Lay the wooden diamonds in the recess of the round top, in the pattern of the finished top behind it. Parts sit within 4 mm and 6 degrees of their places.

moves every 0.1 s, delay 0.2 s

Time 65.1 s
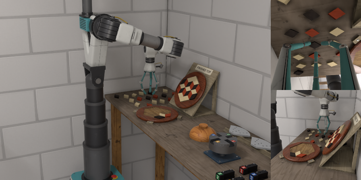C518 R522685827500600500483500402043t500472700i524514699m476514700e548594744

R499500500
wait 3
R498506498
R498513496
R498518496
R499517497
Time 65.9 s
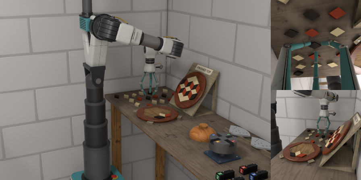C518 R522686826500600500483500401043t500472700i524514699m476514700e548595743

R499514499
R499510500
hold
hold
hold
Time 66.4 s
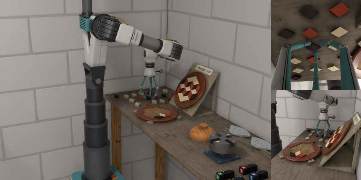C518 R522692825500600500483500402043t500472700i524514699m476514700e547598743

hold
Rt500504500i498499500m503498500
Rt500506500i496498500m504497500
hold
Rt500502499i499499500m502498499
Rt500504498i496497499m506496498
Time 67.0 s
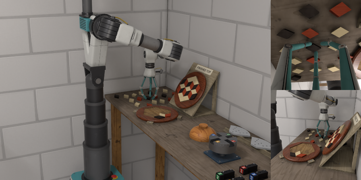C518 R522693825500600500483500402038t500475700i523513699m479513700e547598743

hold
R499498500t500505499
R499492500m504495499
R499485500
R499477499500498500500
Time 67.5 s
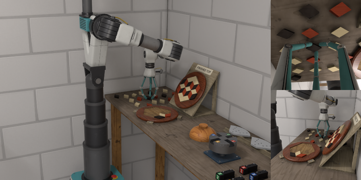C518 R522693825500600500483500401031t500478699i518510698m481513699e547598743

R500473495500496500500
R503475483500491500500
R507481469500485500500
R510489457499480500500
R512494450499478500500
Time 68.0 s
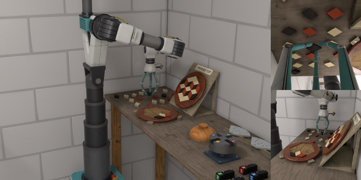C518 R522684822500600500489500401031t500478699i517510698m481513699e550594741

R512497448499477500500
R512498447500477500500
R512498447500477500500m504493499
R512498448500477500500
R512498448499477500500
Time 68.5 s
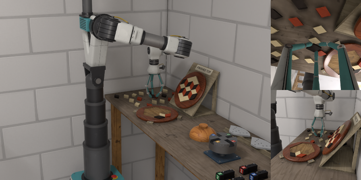C518 R528682802500600500520500402031t500478699i517510698m481513699e556590723

R512498448499477500500
R512498448499477500500
R512498447499477500500e499485446
R512498447499477500500e497483445
R512498448499477501500
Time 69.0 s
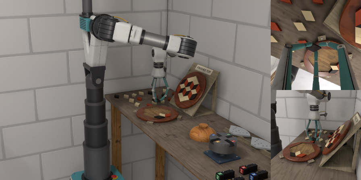C518 R533682781501600500550500413031t500478699i517510698m480512700e559585702

R512498449499477501500t500503500m504494498
R512498452499478500500
R509500457500481500500m504495498
R507501466500485500500t500503499i501501500m502496499
R504504477500490500500t500502499i502501500m501497499
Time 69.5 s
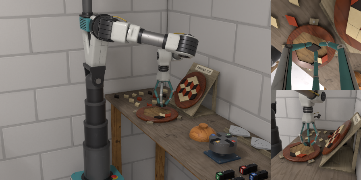C518 R539681760500600500574500433031t500477700i517510698m481512700e557579681

R503506487
R501505495t500503499i500500501m503496499
R500504499t500504499i498499500m505496499
hold
Rt500504499
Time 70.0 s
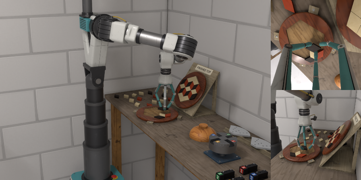C518 R541683752500600500581500442033t500477699i519511699m480512699e554578671

Rm504495498
hold
hold
R498502500499501500500
R497506500
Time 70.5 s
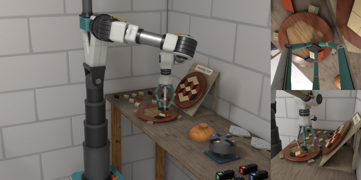C518 R541684752500600500581500442031t500477699i517510698m481512699e554578671

R497510500
R498512500500501500500
R498511500
R499508500
hold
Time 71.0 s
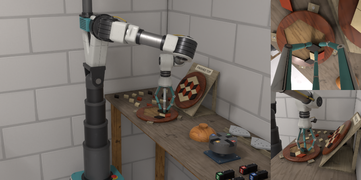C518 R540687752500600499581500441031t500477699i517510698m481512699e554580672

R499502501
Rm503494499
hold
hold
Rt500503500m503496499
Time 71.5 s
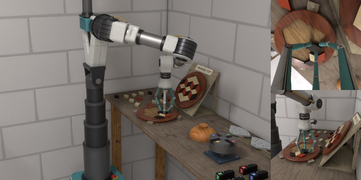C518 R541689752500600500581500441031t500477699i517510698m481512699e554581672

Rt500501500m501499500
Rt500499500i501500500m500501500
Ri501501500m499501500
Rt500498500i502501500m498501500
Rt500497500i503502500m498501500
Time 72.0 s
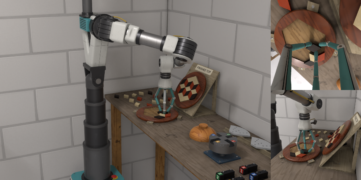C518 R541689752500600500581500441033t500476700i518510698m480513700e554581672

Ri503502500m498501500
Ri504502501m498500500
R498498500499500499500i503502501
R497497501495500493500
R495496502491500487500e511496531
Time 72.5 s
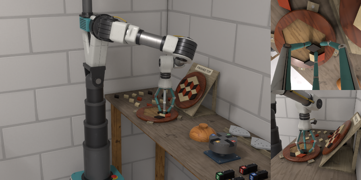C518 R541689752500600499581500441040t500473699i522513699m477514700e554581672

R495495504488500482500i501501500
R496494504487500481500t500499500
R498494498490500485500
R501496490
R503497485
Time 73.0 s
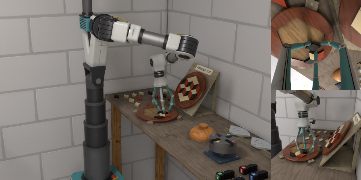C518 R540688752518597487579478442042t500472700i524514699m476514700e557581685

R503499483
R503499486
R502499490
R501499494
R500499497
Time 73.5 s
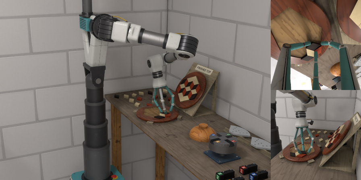C518 R542687746523596484577472443043t500472700i524514699m476514700e558580685

hold
Rt500501500
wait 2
R498497502
R497495503
R497491504t500502500
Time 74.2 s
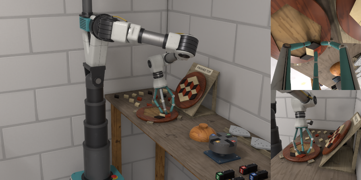C518 R543687745523596484577472443043t500471700i524514699m476514700e557579683

R497486505t500501500
R495485510
R491487517501500501500t500499500
R484491530502501503500
R478495542503501504500
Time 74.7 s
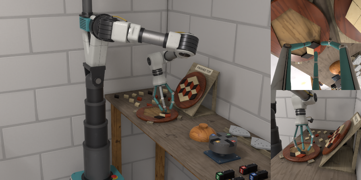C518 R542683747523596484577472443042t500473700i524514699m476514700e558578684

R474497550503502505500
R471498555504502505500
R471498557504502505500
R470499558505501505500e499511547
R470499557504501505500
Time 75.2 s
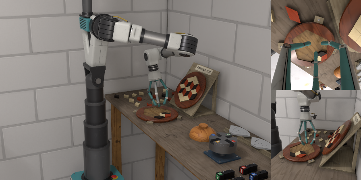C518 R533682765517598487577479440043t500472700i524514699m476514700e559582698

R470499558505502505500
R470499557504502505500
R470500557505502505500
R470499558505501505500
R470499557505501505500
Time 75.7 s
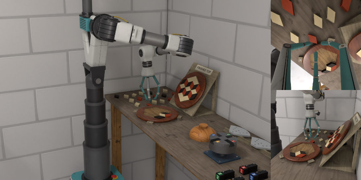C518 R520682788510599492577487438043t500472700i524514699m476514700e558587719

R471499556504501505500
R472500553504502505500
R475501547504502504500
R480503538503501503500
R487505525
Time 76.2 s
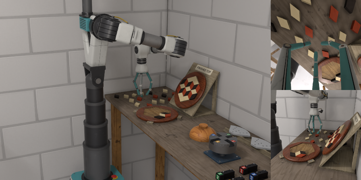C518 R509682811503600497576496436043t500472700i524514699m476514700e552592737

R492507514502500501500
R496506506
R498505502
R499502500
hold
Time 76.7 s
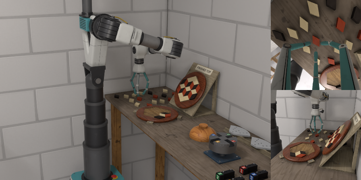C518 R504685819500600500576500435043t500472700i524514699m476514700e548595744

hold
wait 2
R499509500
R499519500
R499522499
R499518500
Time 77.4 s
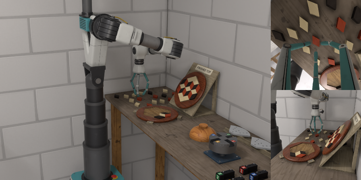C518 R504686819500600500576500435043t500472700i524514699m476514700e548596744

R499511500
hold
hold
hold
hold
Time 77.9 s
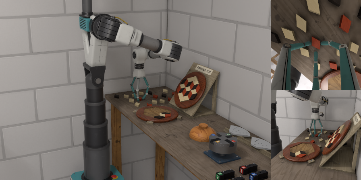C518 R504692819500600500576500435043t500472700i524514699m476514700e546599743

Rt500505500i496497500m504498500
hold
Rt500501500i499499500m502499500
Rt500504498i495497498m506496498
R499496501
R499489501t500505499i495497499
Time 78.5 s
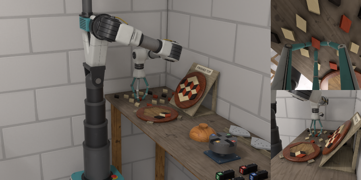C518 R504693819500600500576500435036t500475700i522512700m480512700e546599743

R499481499500501500500t500503500i496496499
R500472496500503500500i496495499
R503472483499507500500
R508478465499514500500
R512487447499519500500
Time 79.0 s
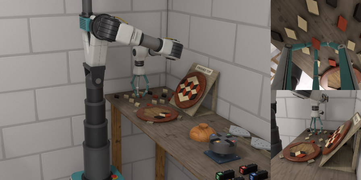C518 R505687818500600500575500434029t500477699i519513699m485508698e548597743

R515493436500523500500
R516496431500525500500
R516497429500526500500
R516498429499526500500i498495499
R515498429499526500500
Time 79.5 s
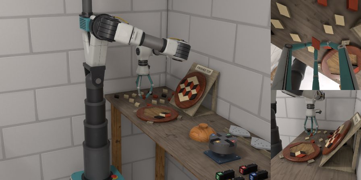C518 R511682796500600501554500416029t500477699i519512699m485508698e555594724

R516498430499525500500
R516497430499525500500
R515497431499525500500
R515497432499525500500
R513499438499522500500e479484426
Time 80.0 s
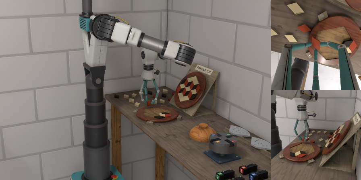C518 R518682767500600501521501402029t500477699i520512699m485508698e556592692

R511500447499519500500
R508502462499514500500
R505505477
R502506489
R500505496
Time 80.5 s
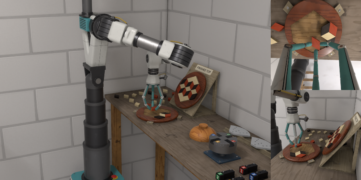C518 R523682745500600500493500400029t500477699i520512699m485508698e549587665

R499503499
hold
hold
hold
R498503501500499499500
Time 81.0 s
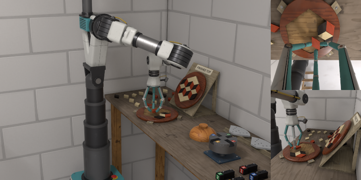C518 R524684743500600500491500400029t500477699i520512699m485508698e547587662

R498507501500498498500
R498512501
R498513501500498499500
R498512501
R498508501
R499505501
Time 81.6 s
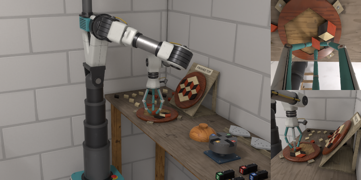C518 R524687743501600500493500400029t500477699i520512699m485508698e547589663

hold
hold
hold
Ri498496499
Rt500501500i499499500
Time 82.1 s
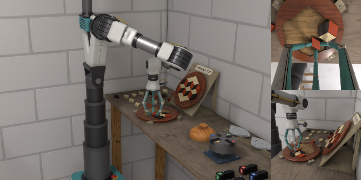C518 R524690744501600500494500400030t500477699i520512699m485508698e547590663

Rt500499500i501500500
Rt500498500i501501500m499501500
Rt500498500i502501500m498501500
Rt500497500i502501500m497502500
Ri502501500m495503500
Rm494503501
R498498501499500500500i501500500m495503501
R499497503492500501500i501500500
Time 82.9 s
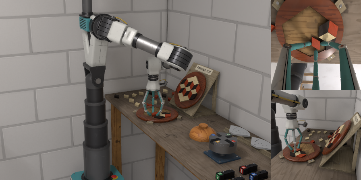C518 R524690744501600500494500400037t500473699i523514699m482510698e547590663

R499496505485500502500m498501501
R499494507479500503500
R499494506477501503500
R502494500482501502500
R505496493
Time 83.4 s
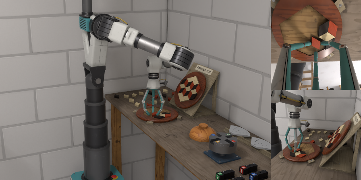C518 R523689744499599487494487401042t500473699i524514699m476514700e551592673

R507498489
R508499487
R507499490e499492488
R505499492
R503499495
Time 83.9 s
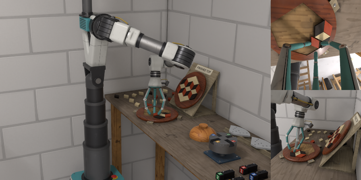C518 R525688740497596472494472404042t500473699i524514699m476514700e553592680

hold
hold
hold
R498498502
R498496504
R497491504
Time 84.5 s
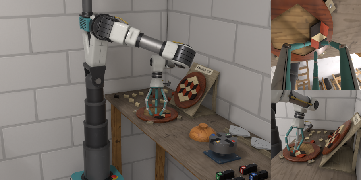C518 R527688738497596472494472404042t500472699i524514699m476514700e553591678

R498486505
R500485510500503500500
R502486518501508500500
R505491529502514500500
R508494539503519500500
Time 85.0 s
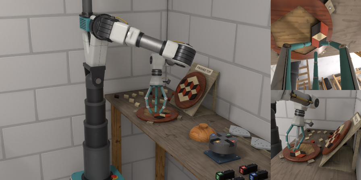C518 R527684740497596472493472404042t500472699i524514699m476514700e554590679

R508497546504522501500
R509498550505524501500
R509498551505524500500
R510498552505525500500
R510498552505525500500
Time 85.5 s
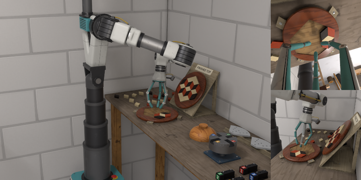C518 R530682755490597477470476408042t500472699i524514699m476514700e555592687

R510499552505525500500
R509499552505525500500
R509499552505525500500
R509498552505525500500
R510498552505525500500
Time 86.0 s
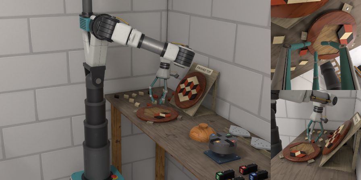C518 R533682777484598488440481423042t500472699i524514699m476514700e555596698

R509498551505525500500
R509499551505525500500
R508499551505525500500
R509499552505526500500e497504527
R509498552505526500500
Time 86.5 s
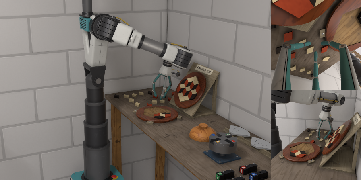C518 R537682798481598501417484447042t500472699i524514699m476514700e554599710

R509498552505525500500
R508498552505525500500
R508499552505525500500
R508499552505525500500
R508499551505525500500
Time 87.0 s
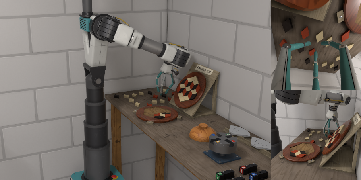C518 R541682820483598513403486478042t500472699i524514699m476514700e552601722

R507499551505525500500
R507499552505526499500
R507499552505526500500
R507499552505525500500
R507498551505525500500
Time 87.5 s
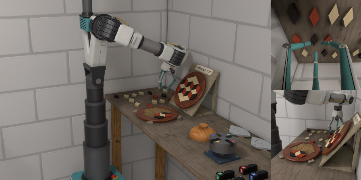C518 R545682842489596524402486512042t500472699i524514699m476514700e548602735

R507499549504523500500
R506500542504521499500
R504502534503517499500
R502505523502511499500
R501507514
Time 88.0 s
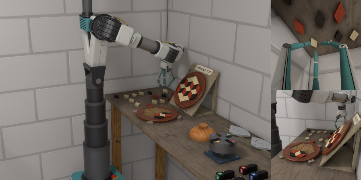C518 R549682862498595532411483543042t500472699i524514699m476514700e542602751

R500507506
R499504502501501500500
R499502501
hold
hold
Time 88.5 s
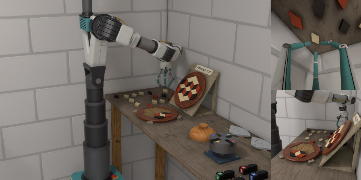C518 R550684868502594534416483551042t500472699i524514699m476514700e538602756

hold
R500509500
R501518501
R501522501
R500518501
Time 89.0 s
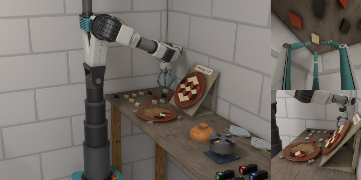C518 R551686868501594534416483551042t500472699i524514699m476514700e538603756

R499511500500501499500
hold
hold
hold
hold
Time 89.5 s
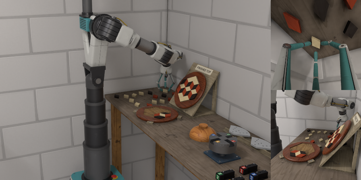C518 R551692869502594534416483552042t500472699i524514699m476514700e536605757

Rt500502500i498499500m503499500
Rt500505500i496498500m505498500
Rm504498500
Rt500503499i496497499m504497499
R499498500t500503499i495496498m505497498
R499492501t500504499m505497498
R499485500i496497499
